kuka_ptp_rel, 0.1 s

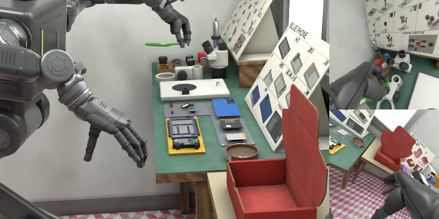R joints 40 110 -43 134 -112 42 -133, 374 -390 868, 0 0 -100, 100 0 0, 96, tips 15 -12 123, 21 106 124, 4 106 125, -13 107 122, -28 104 102. L joints 75 98 -65 118 59 -78 93, 410 532 898, 17 -11 -98, -42 -91 3, 8, tips 15 -33 124, 24 -57 125, 6 -55 125, -10 -43 56, -22 -41 51. Torso joints 193. Base. Camera 649 -1332 1329, -16 92 -35, 99 15 -5

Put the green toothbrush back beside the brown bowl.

L: PTP_REL {A1 -0.55, A2 0.78, A3 -0.16, A4 -3.14, A5 0.22, A6 1.31, A7 -0.70}
L: GRIP(0.0)
